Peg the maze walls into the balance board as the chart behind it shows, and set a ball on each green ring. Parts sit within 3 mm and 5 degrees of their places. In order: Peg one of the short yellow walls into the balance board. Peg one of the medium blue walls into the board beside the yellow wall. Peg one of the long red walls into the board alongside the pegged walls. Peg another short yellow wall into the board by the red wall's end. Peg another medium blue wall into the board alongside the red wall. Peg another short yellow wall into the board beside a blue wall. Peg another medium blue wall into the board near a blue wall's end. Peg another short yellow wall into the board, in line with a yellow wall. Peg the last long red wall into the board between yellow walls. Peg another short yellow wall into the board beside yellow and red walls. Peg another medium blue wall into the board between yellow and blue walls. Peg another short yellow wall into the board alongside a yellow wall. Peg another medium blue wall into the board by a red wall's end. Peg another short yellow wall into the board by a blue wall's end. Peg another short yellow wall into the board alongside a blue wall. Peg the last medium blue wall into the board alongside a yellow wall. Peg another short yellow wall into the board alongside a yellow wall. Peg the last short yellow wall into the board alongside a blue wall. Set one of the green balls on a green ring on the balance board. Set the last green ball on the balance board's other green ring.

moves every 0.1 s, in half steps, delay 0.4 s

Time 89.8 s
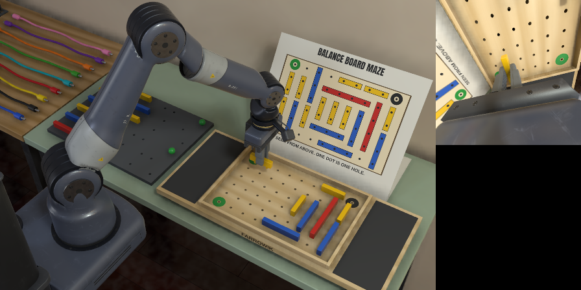C543 R526759514500600500443500418011e467646488

R545508486
R528510491
R513508496
R503500497
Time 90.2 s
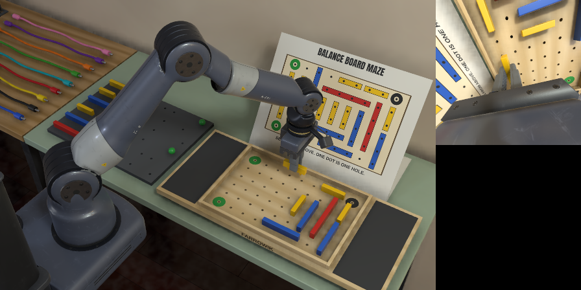C543 R546759508500600500443500418011e479655486

R499498499
hold
hold
hold
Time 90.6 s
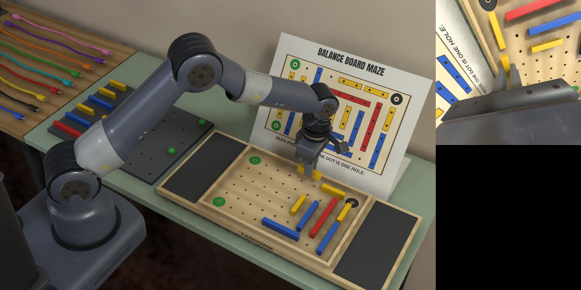C543 R553761506500600500443500418011e484660485

R497498500
R496498501
hold
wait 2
R499514499
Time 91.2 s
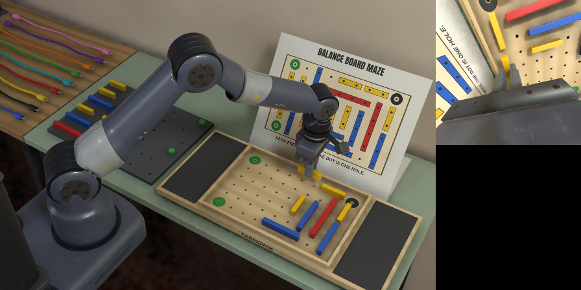C543 R554761506500600500443500418011e483660485

R499528499
R499530499
R499524499
R499520499
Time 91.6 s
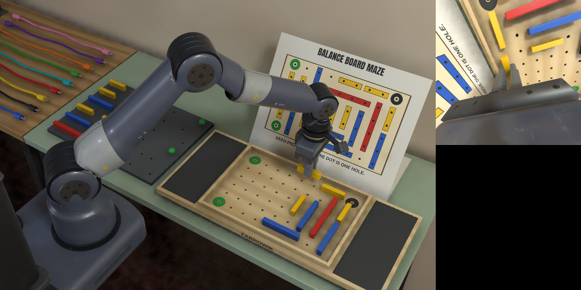C543 R553761506500600500443500418011e483660485

R499518499
R499512499
hold
hold
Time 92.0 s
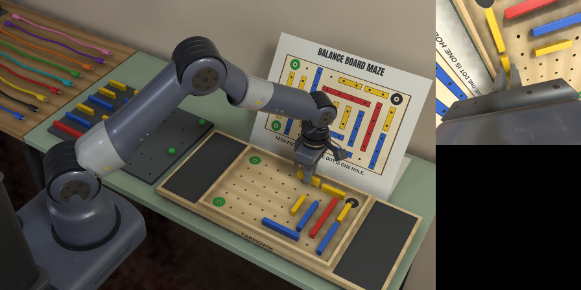C543 R553767506500600500443500418011e485663486

R499498499
hold
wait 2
R500498500500500500510
R500500500500500500508
